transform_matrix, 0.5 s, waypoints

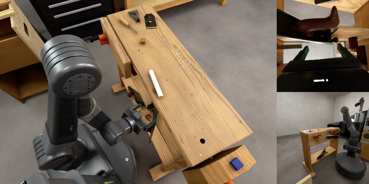R -28 -402 708, 6 -85 -53, 100 8 -1, 100. Camera -224 -199 1456, 37 -29 -88, -63 -78 -1
matrix: -0.053 0.997 0.064 -0.028 0.528 0.082 -0.845 -0.402 -0.848 -0.011 -0.531 0.708; gripper: 0.100

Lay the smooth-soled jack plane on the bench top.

matrix: -0.330 0.848 0.414 -0.035 0.535 0.529 -0.659 -0.425 -0.778 0.004 -0.628 0.697; gripper: 0.106
